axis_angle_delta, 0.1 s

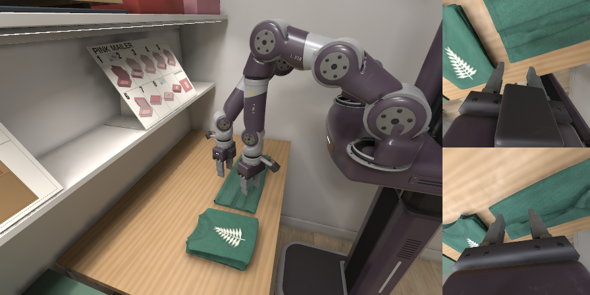R 501 46 875, -1 0 -100, -28 -96 0, 51. L 379 112 869, 0 0 -100, -52 -86 0, 50. Base. Camera 263 713 1410, 30 -80 -52, -94 -33 -4

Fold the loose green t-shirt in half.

right position: 0.3 1.4 -0.6; rotation: 0.09 -0.05 1.00 3.0
left position: -0.4 -0.2 -0.7; rotation: 0.00 0.01 1.00 6.2
base: 0.0 0.0 0.0
